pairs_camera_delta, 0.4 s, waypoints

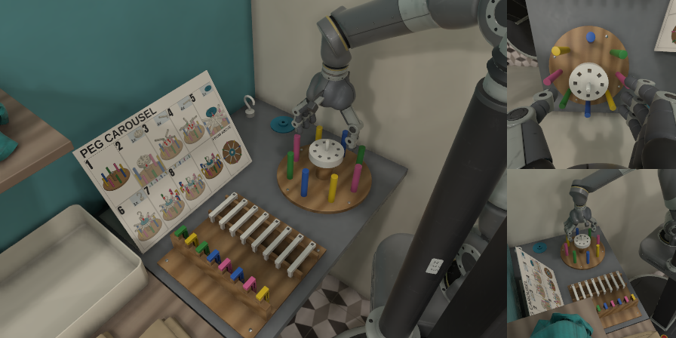R 192 -97 1051, 3 69 72, -76 -45 47, 115, tips 0 -73 175, 30 66 178, 0 65 178, -30 65 178. Base. Camera 847, -4 -70 -71

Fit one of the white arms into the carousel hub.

position x=-3 y=-2 z=-3 rotation rx=-0.1 ry=+0.1 rz=+0.0 grip=-6 thumb thumb_x=+0 thumb_y=+7 thumb_z=+1 index index_x=+0 index_y=-1 index_z=+0 middle middle_x=+0 middle_y=-1 middle_z=+0 ring ring_x=+0 ring_y=-1 ring_z=+0 | base forward=+0 left=+0 turn_left=+0.0
